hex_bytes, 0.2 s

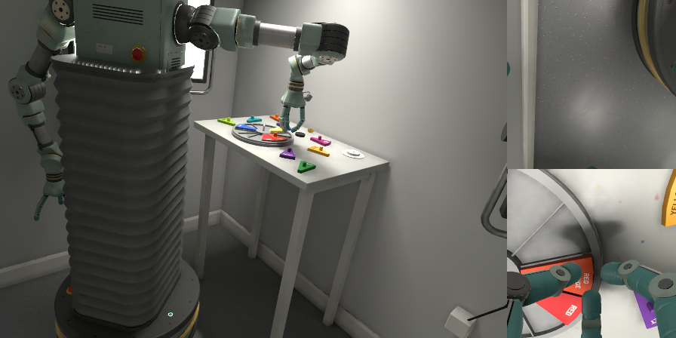R 185 358 1318, 0 100 0, 21 0 -98, 20, tips 0 -18 146, 15 9 146, -16 9 147. L -719 832 1287, 0 100 0, 98 0 -18, 142, tips 0 82 147, 71 -41 147, -71 -41 147. Base. Camera 1288, 5 38 92, 99 -13 0

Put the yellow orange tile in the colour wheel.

9C39308017F87F1778D97800800800800800800800800800800800800800800800000800800800800800800800800800800800800
